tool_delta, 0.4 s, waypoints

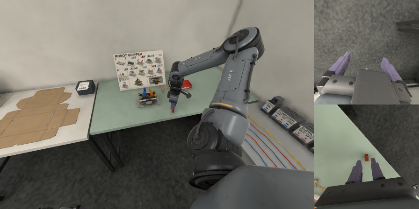R 113 585 590, 0 100 1, -32 0 -95, 28. L -320 670 1, 0 100 0, 10 0 99, 94. Base. Head -84 44. Camera 1445, 0 69 72, 100 0 0

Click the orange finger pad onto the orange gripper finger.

R502501536499500503500 L500500500 B500500500
